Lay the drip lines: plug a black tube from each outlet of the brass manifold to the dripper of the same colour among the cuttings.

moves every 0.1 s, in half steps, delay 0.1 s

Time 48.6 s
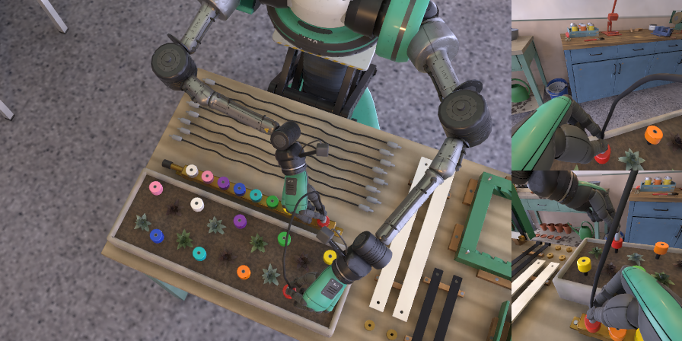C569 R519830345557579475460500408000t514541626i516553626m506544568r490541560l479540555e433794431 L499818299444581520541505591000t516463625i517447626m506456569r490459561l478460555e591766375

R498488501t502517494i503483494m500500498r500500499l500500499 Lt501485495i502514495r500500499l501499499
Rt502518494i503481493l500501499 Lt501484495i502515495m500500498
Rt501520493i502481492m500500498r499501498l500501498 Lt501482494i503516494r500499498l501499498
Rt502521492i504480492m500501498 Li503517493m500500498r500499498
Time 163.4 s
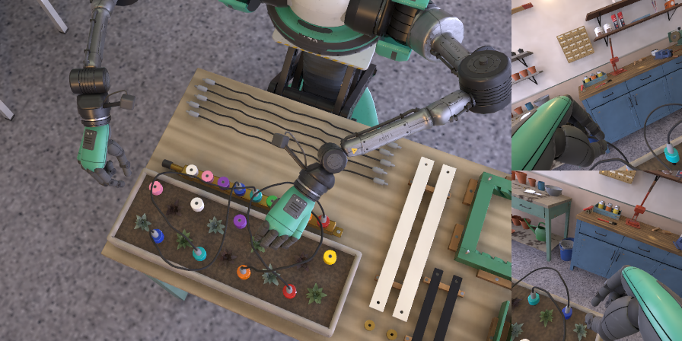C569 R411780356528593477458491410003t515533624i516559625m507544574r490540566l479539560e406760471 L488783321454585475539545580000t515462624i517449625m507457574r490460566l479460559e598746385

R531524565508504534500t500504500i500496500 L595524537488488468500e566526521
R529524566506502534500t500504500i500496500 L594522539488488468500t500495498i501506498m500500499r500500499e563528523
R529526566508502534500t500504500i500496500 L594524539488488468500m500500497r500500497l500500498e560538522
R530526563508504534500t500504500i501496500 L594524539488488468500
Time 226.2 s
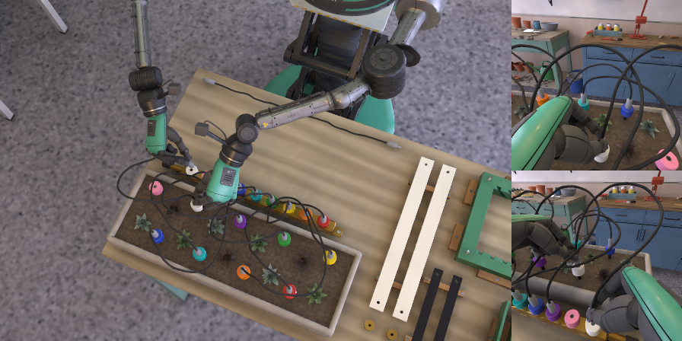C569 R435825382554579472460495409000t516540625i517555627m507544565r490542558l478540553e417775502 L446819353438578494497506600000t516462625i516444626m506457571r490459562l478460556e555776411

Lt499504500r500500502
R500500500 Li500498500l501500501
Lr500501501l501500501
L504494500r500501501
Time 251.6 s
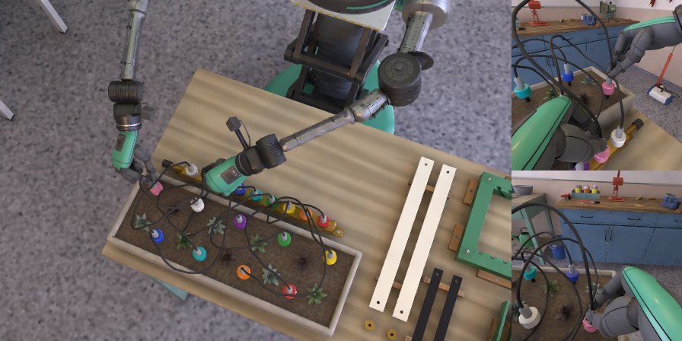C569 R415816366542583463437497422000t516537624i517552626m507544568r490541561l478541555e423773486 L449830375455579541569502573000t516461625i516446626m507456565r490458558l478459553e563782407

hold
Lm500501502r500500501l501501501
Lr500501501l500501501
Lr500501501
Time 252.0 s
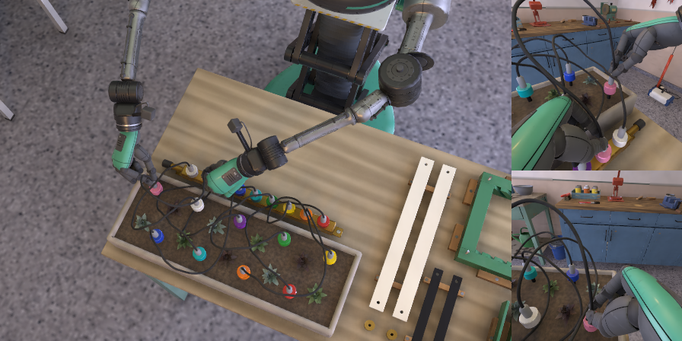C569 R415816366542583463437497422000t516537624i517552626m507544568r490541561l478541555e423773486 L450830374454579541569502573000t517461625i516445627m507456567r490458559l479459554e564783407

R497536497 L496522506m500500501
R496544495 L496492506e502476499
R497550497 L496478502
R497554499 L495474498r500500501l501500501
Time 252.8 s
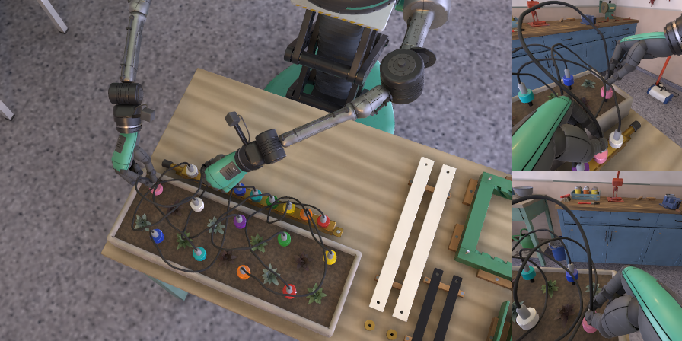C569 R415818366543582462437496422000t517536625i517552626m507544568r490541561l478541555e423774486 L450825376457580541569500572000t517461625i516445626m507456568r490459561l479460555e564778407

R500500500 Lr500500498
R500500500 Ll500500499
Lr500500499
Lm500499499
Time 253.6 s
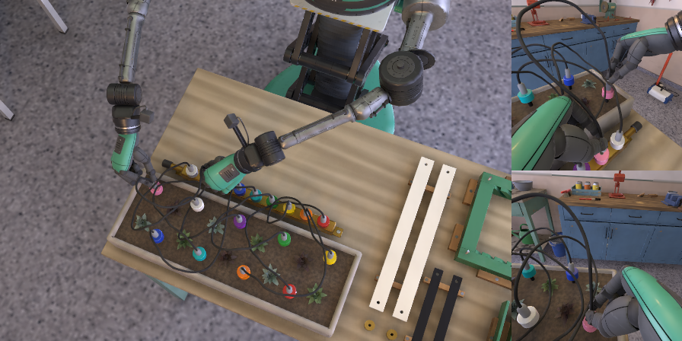C569 R415817366543583465438499422000t516537625i517552626m507544568r490541561l478541555e423773486 L449825375457580541569500572000t517461625i516445626m507455565r490458558l478459553e564778406

hold
hold
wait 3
Rt499508498i501492498m500500501r500500501l501499501
Rt499503499i500500499m500500503r500500502l500500502
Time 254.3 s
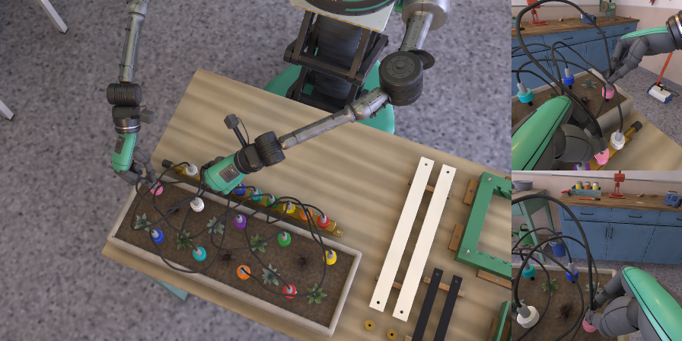C569 R415817366543583465438499422000t516537625i517552626m507544568r490541561l478541555e423773486 L449826375457580541569500572000t517461625i516445626m507455565r490458558l478459553e564778406

Rt499497500i499507500m500500505r500501503l500500502
Rt499495500i499508500m500500505r500501503l500500502
Rt499495500i499508500r500500502l500500502
Ri499504500
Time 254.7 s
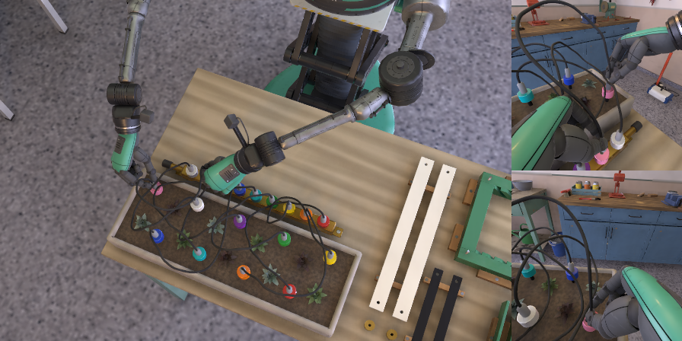C569 R415817366543583465438499422001t516534625i516558626m507544573r490542564l478540557e423773486 L449826375457580542569500572000t517461625i516445626m507455565r490458558l478459553e564778406

Rt500499500i500501500r500499501
hold
R497492503t500501500r500499501l501499501
R492482506
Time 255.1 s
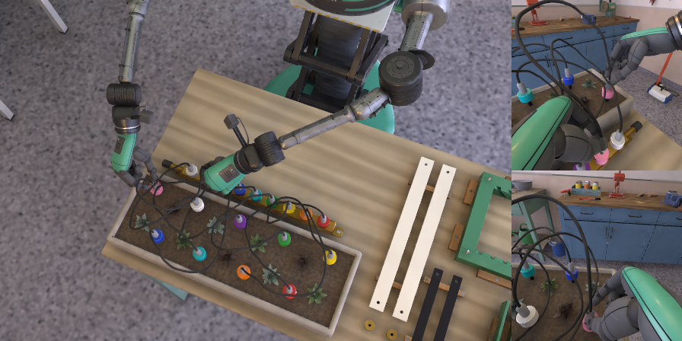C569 R415817366543583465438499422006t515531625i515561626m507544575r490541565l478540558e423773486 L449826375457580542569500572000t517460625i516445626m507455565r490458558l478459553e564778406

R486466517500498500500
R479450531500496500500e489482529
R485454546499492498500e484480542
R502476558499486498500e478496554
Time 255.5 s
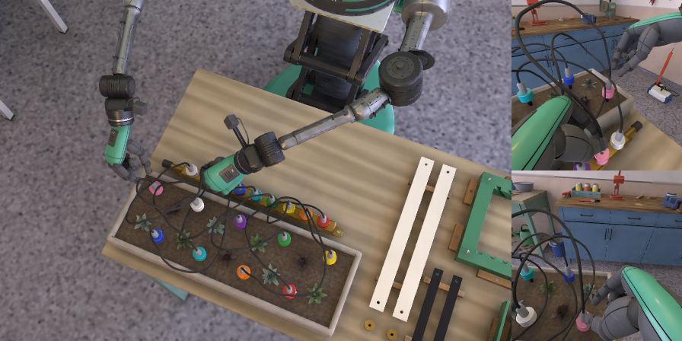C569 R412810369543583466439499421005t515532625i515561626m507544575r490540566l479539559e422771489 L449826375457580542569500572000t517460625i516445626m507455565r490458558l478459553e564778406

R526506563499482498500e476510559
R546532559499480498500e479516557
R558542551499478498500
R561546545499480498500
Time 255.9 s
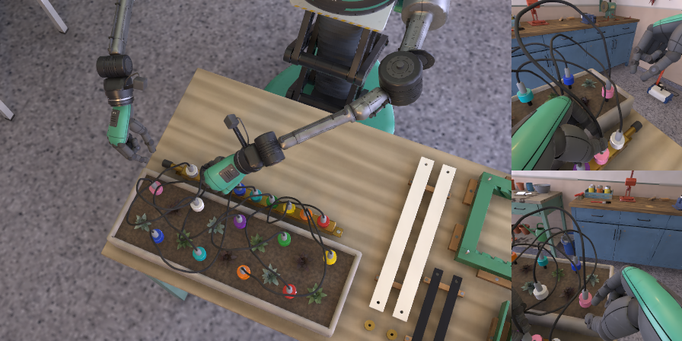C569 R416811382547583470449499414005t515532625i515561626m507544575r490540566l479539559e417772502 L449826375457580542569500572000t517460625i516445626m507455565r490458558l478459553e564778406

R552538534499484498500
R535524524501488497500
R519512513
hold
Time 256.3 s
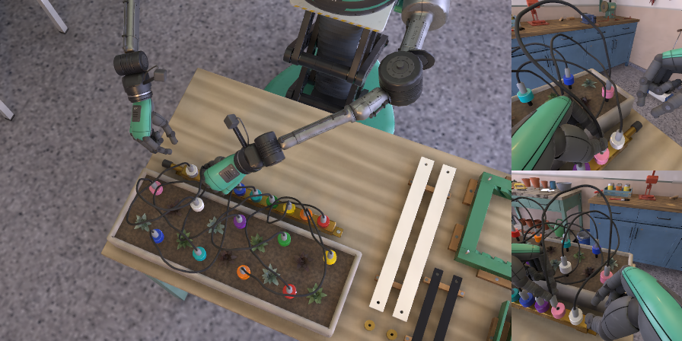C569 R427819390551582476459499409005t515532625i515561626m507544575r490540566l479539559e415775509 L449826375457580542569500572000t517460625i516445626m507455565r490458558l478459553e564778406

hold
R500500500 L499500503497500499500
L495504504496500495500
L491510504493500494500
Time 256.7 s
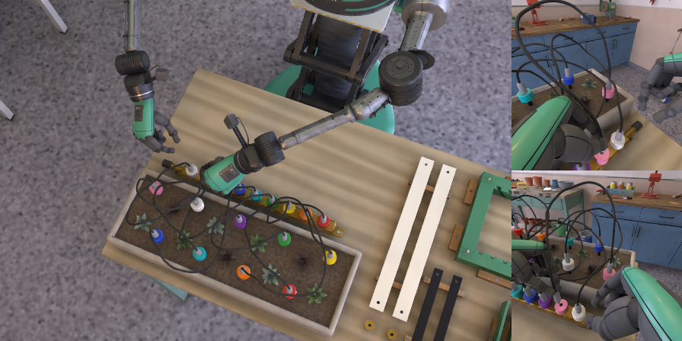C569 R428819391552582477460499408005t515532625i515561626m507544575r490540566l479539559e415775509 L449826375457580541569500572000t517460625i516445626m507455565r490458558l478459553e564778407

R500500500 L493514503
L499512498
L502510495
L503510497
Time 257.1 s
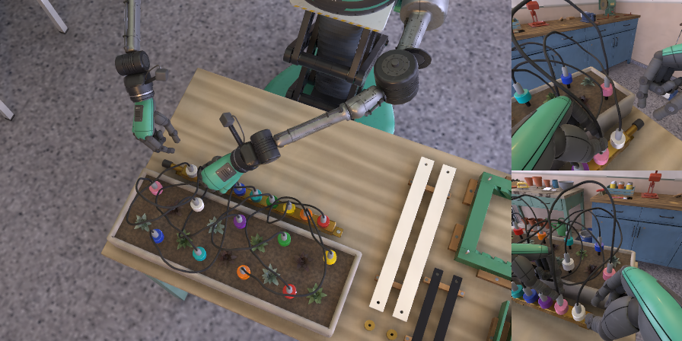C569 R428819391552582477460499408005t515532625i515561626m507544575r490540566l479539559e415775509 L448829375459583539569501572000t517460625i516445626m507455564r490458558l478459553e562778407

L504512500
L505518502
L506528504496500502500m500501501
L507538506493500505500
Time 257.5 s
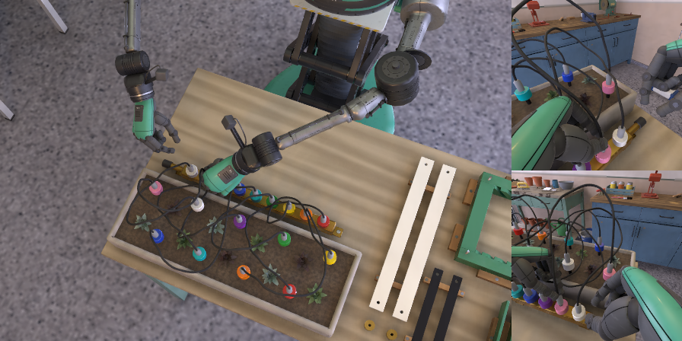C569 R428819391552582477460499408005t515532625i515561626m507544575r490540566l479539559e415775509 L449830374459583538569501572000t517460625i516445626m507455564r490458558l478459553e562779407

L504536505495500504500m500501502r500500501l501500501
Lm500500502
Lm500500503r500500502l500500502
hold
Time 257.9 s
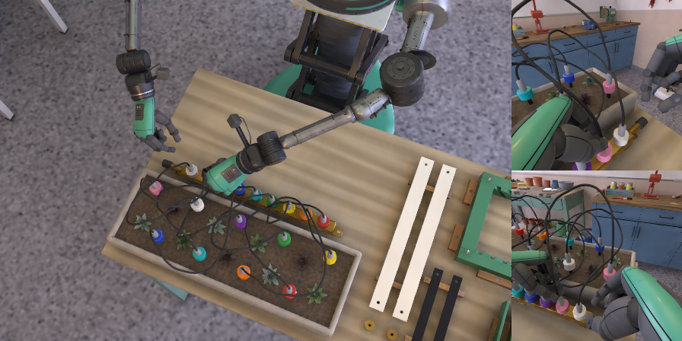C569 R428819391552582476460499408005t515532625i515561626m507544575r490540566l479539559e415775509 L450832375455582535569507572000t517461625i516445626m507456566r490458559l479459553e565780406

Lr500501501l500501501
hold
hold
L502540504
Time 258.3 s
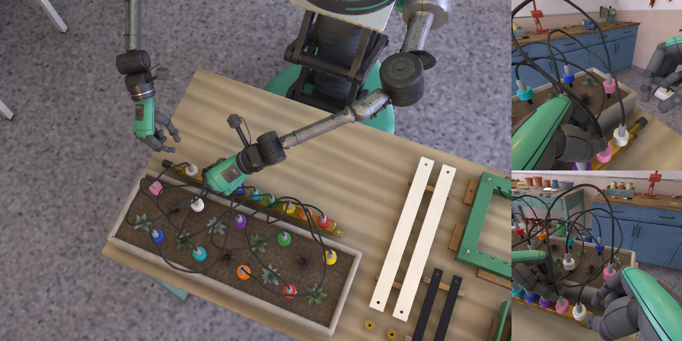C569 R428819391552582477460499408005t515532625i515561626m507544575r490540566l479539559e415775509 L449832375455582535569507572000t517461625i516445626m507456567r490459560l478460555e565780406

L502548504
L502552504
L500556504
L500558504
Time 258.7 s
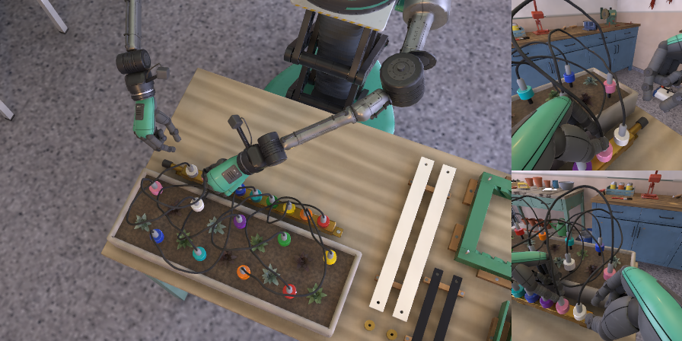C569 R428819391552582476460499408005t515532625i515561626m507544575r490540566l479539559e415775509 L450832374454582535568508573000t519460625i516445627m507456567r490459560l478460555e565781406

L500546504
L502522504e496492502
L500500504
L500496504
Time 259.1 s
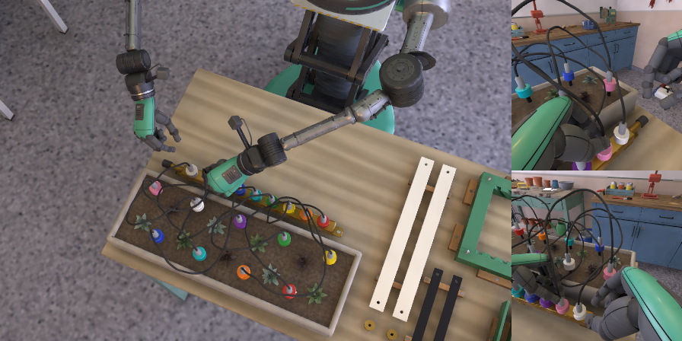C569 R428819391552582476460499408005t515532625i515561626m507544575r490540566l479539559e415775509 L450833375455582535569507572000t521461625i516445626m507456567r490459560l478460555e565781406

L502498504m500501501r500500501
hold
hold
hold
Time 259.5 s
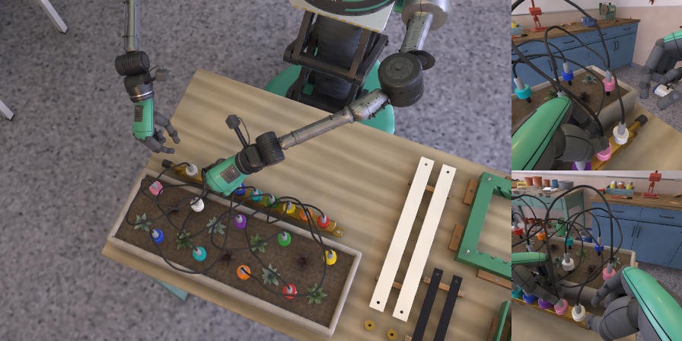C569 R428819390552582477460499408005t515532625i515561626m507544575r490540566l479539559e415775509 L449833375457583535569505572000t519460625i516445626m507456568r490459561l478460555e564779406

hold
Lt497492497i502511497m499500501l501500501
Lt496498498i501504498m499500503r500500502l501500502
Lt496505499i500496499m500500506l500501504
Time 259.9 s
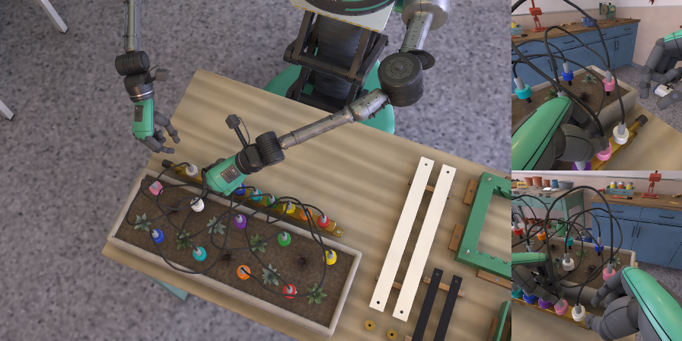C569 R428819390552582477460499408005t515532625i515561626m507544575r490540566l479539559e415775509 L449833375457583535569505572000t519460625i516445626m507456568r490459561l478460555e564779406

Lt496507499i499493499r500500502
Lt497507500i499493498m500500505r500500502l500500502
Lt499504500r500500502
Li500498500m499500503
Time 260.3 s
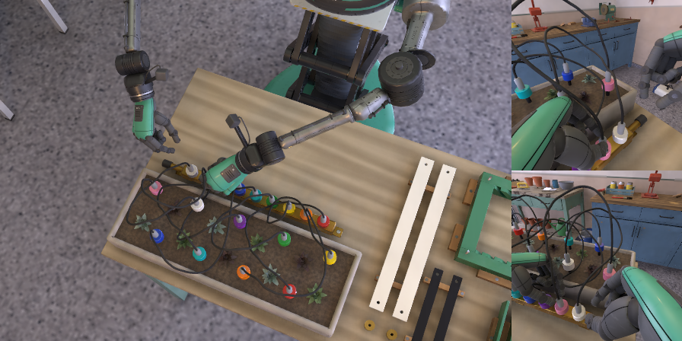C569 R428819391552582477460499408005t515532625i515561626m507544575r490540566l479539559e415775509 L450833375457583535569505572004t515467624i516440625m507456573r490459564l478461559e565779406

Li500500501r500501501
R498496501 L503494497
R495490502 L510482493i500501500
R487478506 L520462485
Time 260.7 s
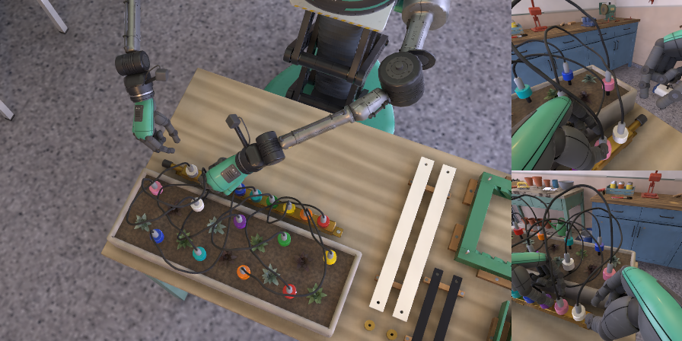C569 R428819391552582477460499408005t515532625i515561626m507544575r490540566l479539559e415775509 L450832375457583536569505572006t515468624i515438626m506456576r490460566l479461559e565779406

R480466509 L531442476m500501500
R477456512 L539426470m500501499
R473452514 L543418468m500500498e534466494
R472454517 L544416465e531466497
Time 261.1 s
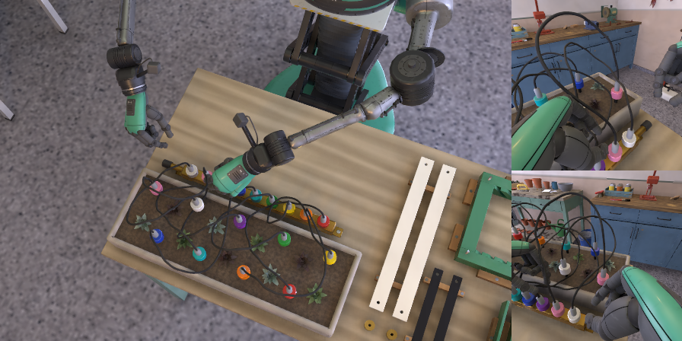C569 R424812392552582477460499408005t515532625i515561626m507544575r490540566l479539559e415774511 L456821370456583535569505572005t515468624i516439625m506457576r490460566l479461559e571775405

R477458521 L543416464e526468499
R481464530 L544416465e524472500
R485474541 L546420471
R491478550 L551428486
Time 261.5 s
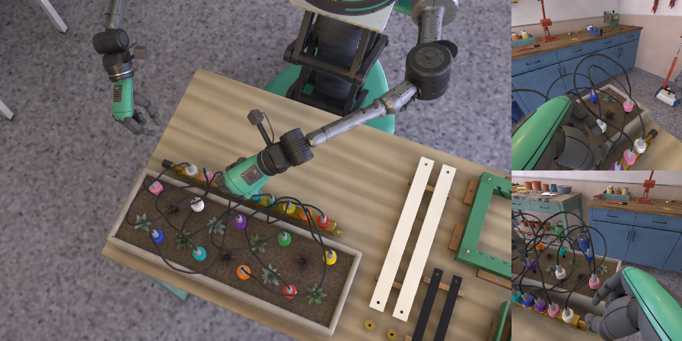C569 R418803397552582477460499408005t515532625i515561626m507544575r490540566l479539559e415773515 L465803362456583535569505572006t515468624i516439625m506456574r490460566l479461559e577767404

R491480554 L560440506
R492480552 L567452527
R493480549 L572462538
R494484542e501506522 L563472538e573478512
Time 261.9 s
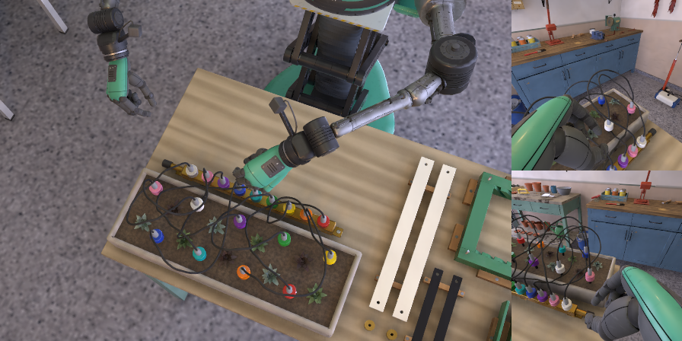C569 R416799408552582476460499408005t515532625i515561626m507544575r490540566l479539559e414774525 L478789363456583535569506572006t515468624i516439625m506456574r490460566l479461559e589762404

R496490530e501502526 L543482529
R496496517e501498517 L523490518
hold
hold
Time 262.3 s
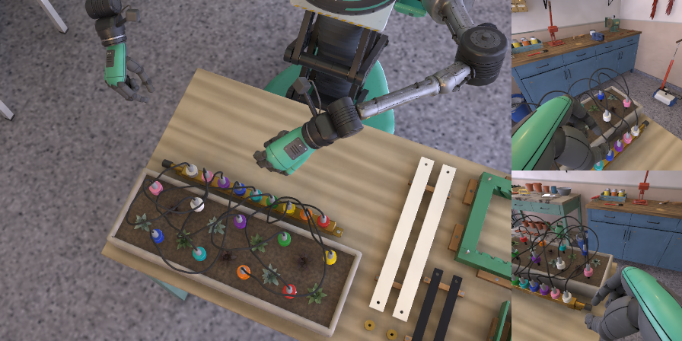C569 R415796415552582476460499408005t515532625i515561626m507544575r490540566l479539559e415774531 L488785370456583535569506572006t515468624i516439625m506456574r490460566l479461559e601759407

hold
hold
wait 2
L500498500
hold
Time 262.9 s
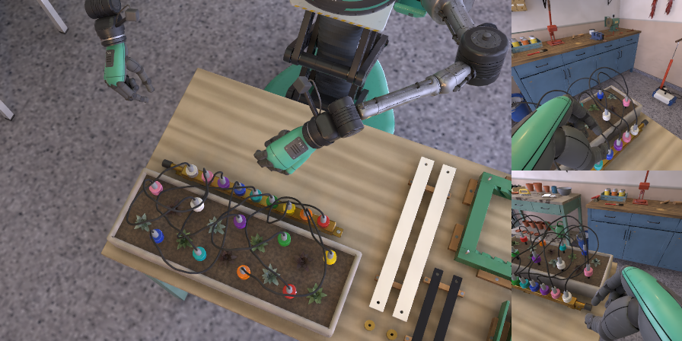C569 R415797415552582477460499408005t515532625i515561626m507544575r490540566l479539559e415774530 L488785370456583536569505572006t515468624i516439625m506456574r490460566l479461559e601759407

L501498502
hold
hold
hold
hold
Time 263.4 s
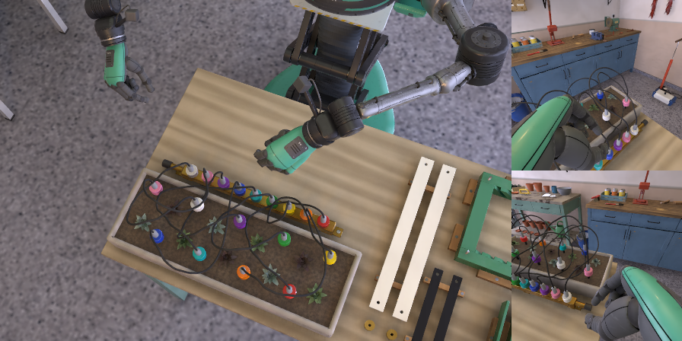C569 R415797415552582477460499408005t515532625i515561626m507544575r490540566l479539559e415774530 L488785370456583536569505572006t515468624i516439625m506456574r490460566l479461559e601759407

hold
hold
hold
hold
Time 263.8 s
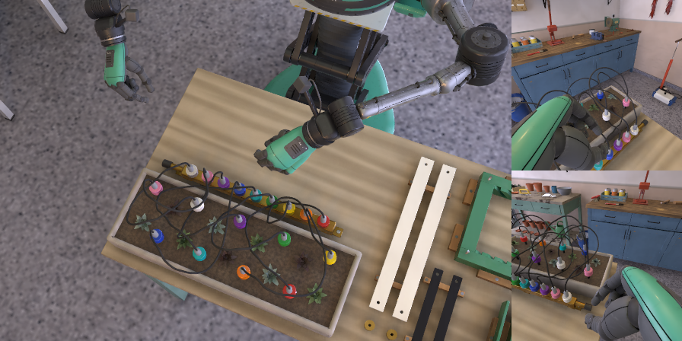C569 R415797415552582477460499408005t515532625i515561626m507544575r490540566l479539559e415774530 L488785370456583536569505572006t515468624i516439625m506456574r490460566l479461559e601759407

hold
hold
hold
hold
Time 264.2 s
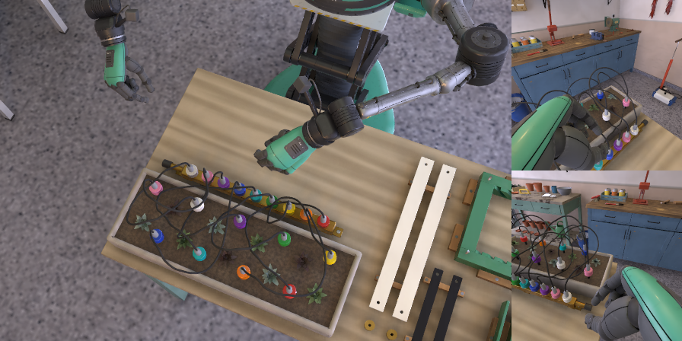C569 R415797415552582477460499408005t515532625i515561626m507544575r490540566l479539559e415774530 L488785370456583536569505572006t515468624i516439625m506456574r490460566l479461559e601759407

done
